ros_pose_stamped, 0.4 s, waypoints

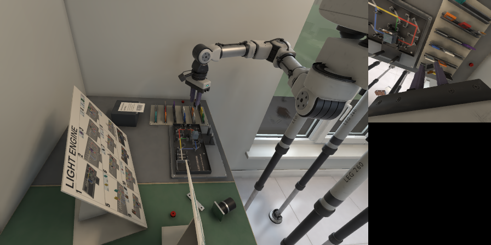R 575 -294 930, 0 -1 -100, 60 -80 1, 25. Base. Camera 751 476 1389, -14 -79 -60, -99 10 10
pose: {position: {x: 0.5750, y: -0.2939, z: 0.9301}, orientation: {x: 0.950, y: 0.314, z: -0.001, w: 0.005}}
gripper: {position: 0.0249}
base: {forward: 0.0000, left: 0.0000, turn_left: 0.000}

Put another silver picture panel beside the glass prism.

pose: {position: {x: 0.5792, y: -0.1715, z: 0.9275}, orientation: {x: 0.790, y: 0.613, z: 0.000, w: -0.001}}
gripper: {position: 0.0000}
